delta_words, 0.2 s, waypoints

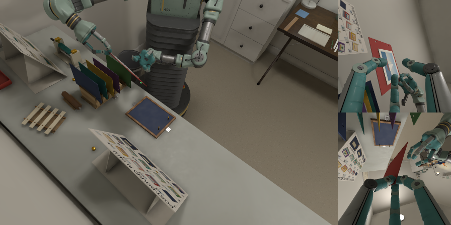R -187 635 734, 78 58 -24, 59 -55 59, 0, tips 0 -7 146, 5 5 145, -5 5 146. L -41 717 781, -16 -57 -81, 57 -72 39, 40, tips 0 28 147, 24 -14 147, -24 -14 147. Base. Camera 968, 10 82 56, 99 -12 0

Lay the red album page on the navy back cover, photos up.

R right 67 up 30 near 38 tipaway 14 cw 4 tipright 4 open 34t500527481i471482473m530482471 L away 1 ccw 1 close 1t500500500i501500500m500500500 B500500500
